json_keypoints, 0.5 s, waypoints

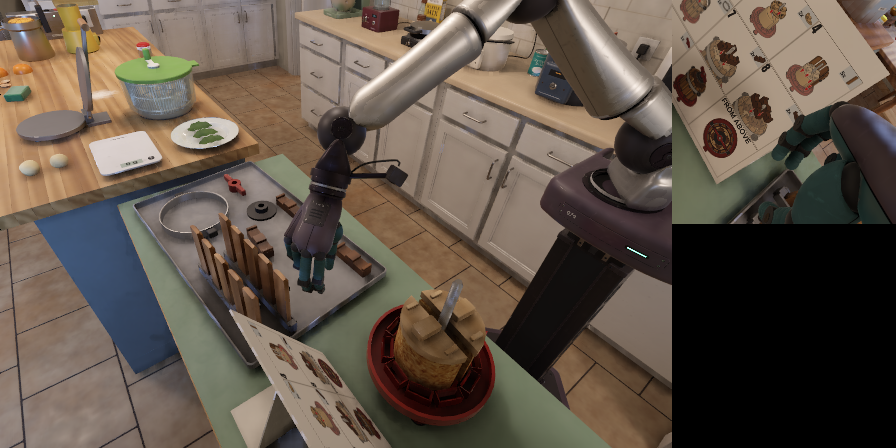R 618 -198 1060, -2 3 -100, 85 52 0, 37, tips 15 21 124, 23 73 125, 7 73 125, -10 40 66, -21 39 59. Base. Camera 852 142 1536, -45 -60 -66, -82 58 4
{"arm": {"points": [620.6, -201.9, 1179.7, 593.7, -213.1, 1059.9, 642.0, -183.5, 1059.7], "thumb": [14.7, 21.0, 124.1], "index": [23.5, 72.7, 125.5], "middle": [6.6, 72.5, 125.1], "ring": [-10.0, 39.9, 65.7], "little": [-21.2, 39.2, 59.5]}, "base": [0.0, 0.0, 0.000]}

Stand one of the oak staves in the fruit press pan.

{"arm": {"points": [659.8, -273.0, 1156.3, 631.6, -276.4, 1036.3, 688.4, -269.5, 1036.4], "thumb": [14.4, 20.8, 124.3], "index": [23.5, 72.8, 125.5], "little": [-21.7, 39.3, 59.0]}}
